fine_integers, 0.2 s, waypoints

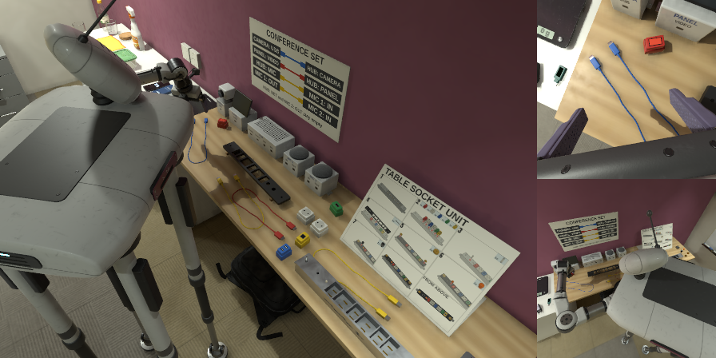R 750 17 159, 34 -4 -94, -13 -99 -1, 110. Base. Camera -548 -526 1007, 72 12 -68, 16 -99 0
75017,1684,15863,30718,-2032,5383,11000,0,0,0

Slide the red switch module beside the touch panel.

76659,108,14821,30716,-2038,5388,7000,0,0,0
